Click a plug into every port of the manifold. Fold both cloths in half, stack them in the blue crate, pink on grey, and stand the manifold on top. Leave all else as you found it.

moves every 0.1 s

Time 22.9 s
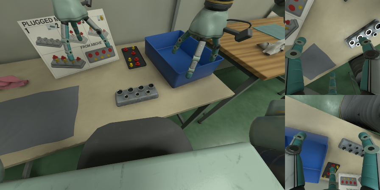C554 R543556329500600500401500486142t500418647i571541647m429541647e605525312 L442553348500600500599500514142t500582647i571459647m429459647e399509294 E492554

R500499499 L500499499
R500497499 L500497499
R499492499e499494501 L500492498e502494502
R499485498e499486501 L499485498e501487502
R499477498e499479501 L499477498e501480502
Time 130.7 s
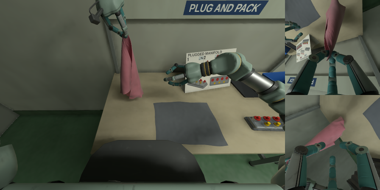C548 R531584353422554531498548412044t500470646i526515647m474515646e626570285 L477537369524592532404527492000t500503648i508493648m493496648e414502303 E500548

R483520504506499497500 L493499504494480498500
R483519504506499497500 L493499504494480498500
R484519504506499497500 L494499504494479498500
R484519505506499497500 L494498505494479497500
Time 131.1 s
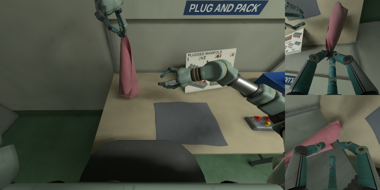C548 R526591355423554534501554416044t500470646i526515647m474515646e623574288 L475537371519594530410528468000t500503648i508493648m493496648e417501304 E500548

R484520505506499497500 L494499505494479497500
R483520505505499497500 L493499505494479497500
R483520505505499497500 L493499504494479498500
R483519505506500497500 L493498504495479498500
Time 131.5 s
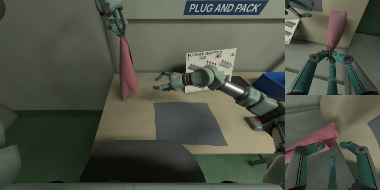C548 R520599357424554537504560420044t500470646i526515647m474515646e619578291 L473537374514595527423527442000t500503648i508493648m493496648e422501305 E500548

R484520504506500497500 L493498504496479498500
R484519504506499498500 L494499504497479499500
R484519505506499498500 L494499504497479499500
R484520505506499497500 L494499504497479499500
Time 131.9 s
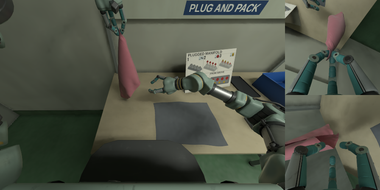C548 R514608360426554540507566425044t500470646i526515647m474515646e614583294 L471537376508597525445525420000t500503648i508493648m493496648e426500306 E500548

R483519505506499497500 L494499505497479499500
R483519505506499497500 L493499505497479499500
R483519504505499497500 L493499505497479499500
R485519504505500497500 L493499504497478498500
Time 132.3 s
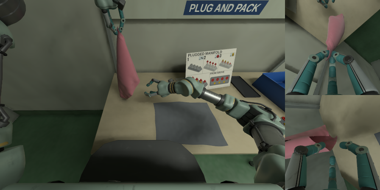C548 R508616362427554543511571430044t500470646i526515647m474515646e609589296 L468537378503597522470522407000t500503648i508493648m493496648e431500307 E500548

R486517504505500498500 L494501503497479498500
R491511502 L495507503498482499500
R495503500502500499500 L496513502498486499500
R498499499 L497516501499491500500
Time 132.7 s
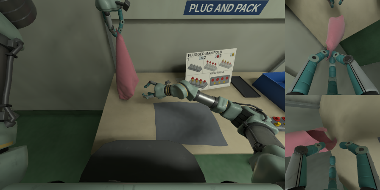C548 R505620363428553545512574433044t500470646i526515647m474515646e605592297 L467540380500598519492519402000t500503648i508493648m493496648e434502308 E500548

L498516498499496500500
L499514497e492524514
Re500496503 L499510498e492528515
hold
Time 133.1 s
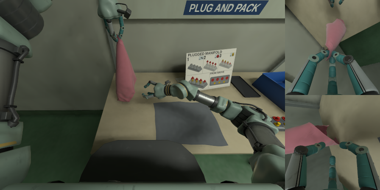C548 R505620363428553545512574433044t500470646i526515647m474515646e605592297 L467545380500598519493518402000t500503648i508493648m493496648e430508312 E500548

L498500499
R500498498
hold
hold
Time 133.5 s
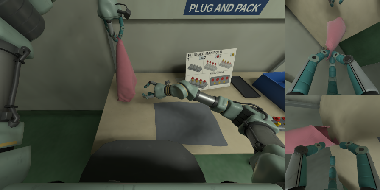C548 R505620363428553545512574433044t500470646i526515647m474515646e606591297 L466545380499598519493519402000t500503648i508493648m493496648e430509313 E500548

hold
hold
hold
hold
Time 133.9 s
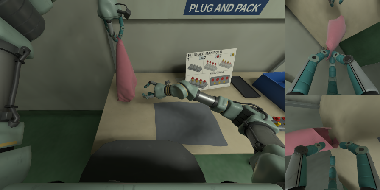C548 R505620363428553545512573433044t500470646i526515647m474515646e606591297 L466545380499598519493518402000t500503648i508493648m493496648e430509312 E500548

hold
hold
hold
hold
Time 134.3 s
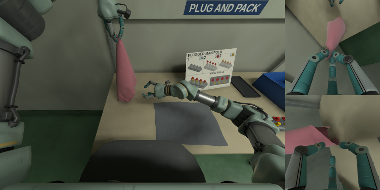C548 R505620363428553545512574433044t500470646i526515647m474515646e606591297 L466545380499598519493518402000t500503648i508493648m493496648e430509313 E500548

hold
hold
hold
hold
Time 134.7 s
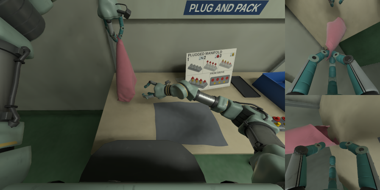C548 R505620363428553545512574433044t500470646i526515647m474515646e606591297 L466545380499598519493518402000t500503648i508493648m493496648e430509313 E500548

hold
hold
hold
hold
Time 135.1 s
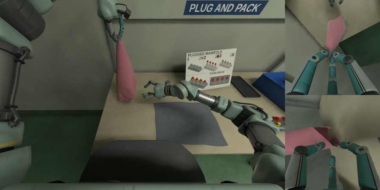C548 R505620363428553545512574433044t500470646i526515647m474515646e606591297 L466545380499598519493518402000t500503648i508493648m493496648e430509313 E500548

hold
hold
hold
hold
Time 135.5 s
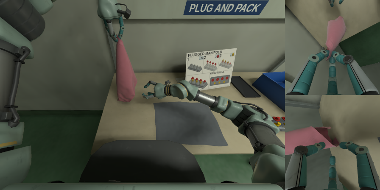C548 R505620363428553545512574433044t500470646i526515647m474515646e606591297 L466545380499598519493518402000t500503648i508493648m493496648e430509313 E500548

hold
hold
hold
hold
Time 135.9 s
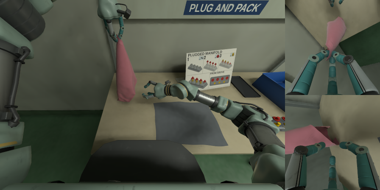C548 R505620363428553545512574433044t500470646i526515647m474515646e606591297 L466545380499598519493518402000t500503648i508493648m493496648e430509313 E500548

hold
hold
hold
hold
hold
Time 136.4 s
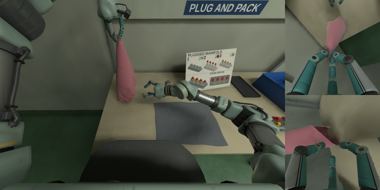C548 R505620363428553545512574433044t500470646i526515647m474515646e606591297 L466545380499598519493518402000t500503648i508493648m493496648e430509313 E500548

hold
hold
hold
hold
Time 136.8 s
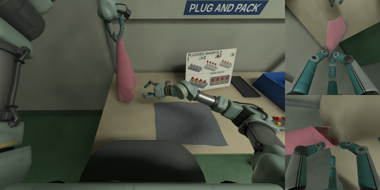C548 R505620363428553545512574433044t500470646i526515647m474515646e606591297 L466545380499598519493518402000t500503648i508493648m493496648e430509313 E500548

hold
R496502505502497502500
R493506512504495505500
R489510520507493507500
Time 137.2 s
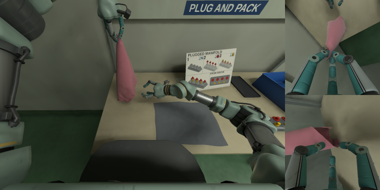C548 R503621366424549544512576436044t500470646i526515647m474515646e605592298 L466545380499598519493519402000t500503648i508493648m493496648e430509313 E500548

R488512524509492509500
R488512525510492509500
R488511525510492509500
R487510524509492509500e461534501
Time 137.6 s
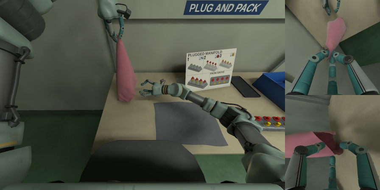C548 R499626376415535540509584447044t500470646i526515647m474515646e597597300 L467545380499598519493518402000t500503648i508493648m493496648e430509312 E500548

R487511524509491509500e452536501
R487511522509492509500
R489509518509493508500
R492505512507496505500
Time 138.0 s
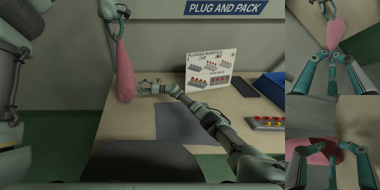C548 R494630384408521534504590457044t500470646i526515647m474515646e581608301 L467545380500598519493519402000t500503648i508493648m493496648e430509312 E500548

R497501506504498502500
hold
hold
R500498498
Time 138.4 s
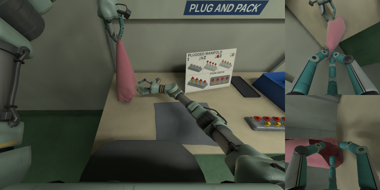C548 R494630385408519533504591458044t500470646i526515647m474515646e577609302 L466545380500598519493519402000t500503648i508493648m493496648e430509312 E500548

hold
hold
hold
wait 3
R492499504499499501500
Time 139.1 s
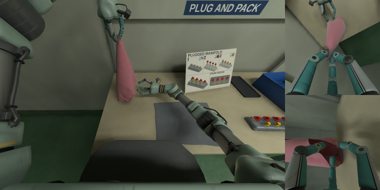C548 R494631385408519533504591458044t500470646i526515647m474515646e577609302 L467545380500598519493519402000t500503648i508493648m493496648e430509312 E500548

R483500508498499501500
R476500511498498501500
R476501510
R478501508499499500500
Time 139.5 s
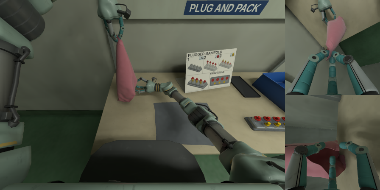C548 R486632390407519531504590457044t500470646i526515647m474515646e567606306 L467545380500598519493518402000t500503648i508493648m493496648e430509312 E500548

R481502506
R483501505
R484501503
R489500501
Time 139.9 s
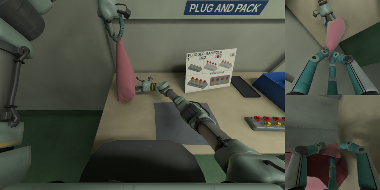C548 R479633392407519530504590456044t500470646i526515647m474515646e558604309 L467545380500598519493519402000t500503648i508493648m493496648e430509312 E500548

hold
hold
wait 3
R501498497
R502498496
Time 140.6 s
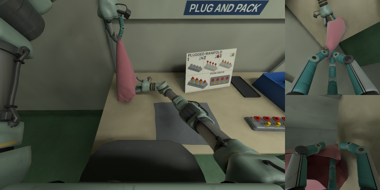C548 R478633393407519531504590456044t500470646i526515647m474515646e556603310 L467545380500598519493519402000t500503648i508493648m493496648e430509312 E500548

hold
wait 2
Ri499499500
Rt500504500i496498500m503498500
hold
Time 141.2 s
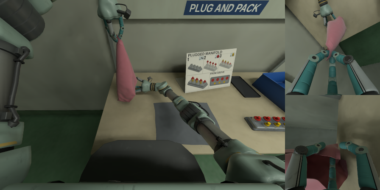C548 R479633392407519531504590456044t500470646i526515646m474515646e557604309 L467545380500598519493518402000t500503648i508493648m493496648e430509312 E500548

Ri496498500m503498500
Rt500504500i496497500m503498500
Ri496497500m503498500
Rt500504500i496497500m503498500
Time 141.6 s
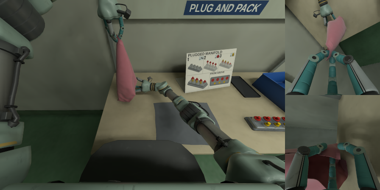C548 R479633392407519531504590456033t500476646i520512647m478513646e557604309 L467545380500598519493518402000t500503648i508493648m493496648e430509312 E500548

Rt500504500i496498500m504498500
Ri496498500
Rt500504500i496498500m504498500
Rt500504500i496498500m504498500
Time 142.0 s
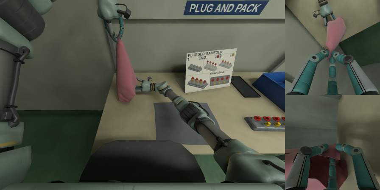C548 R479633392407519531504590456024t500480646i516509647m482511646e557604309 L467545380500598519493518402000t500503648i508493648m493496648e430509312 E500548

Ri496498500
Rt500504500i496497500m504498500
Rt500504501i495497500m504498501
Ri495497500
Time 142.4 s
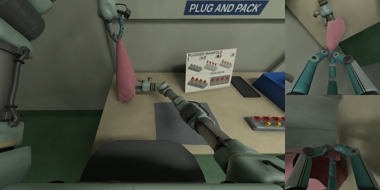C548 R479633392407519531504590456014t500485646i511506647m486508647e557604309 L467545380500598519493519402000t500503648i508493648m493496648e430509312 E500548

Rt500504500i495497500m504497500
Rt500505500i495497500m505497500
Rt500505500i495497500m505497500
Rt500505500i495497500m505497500
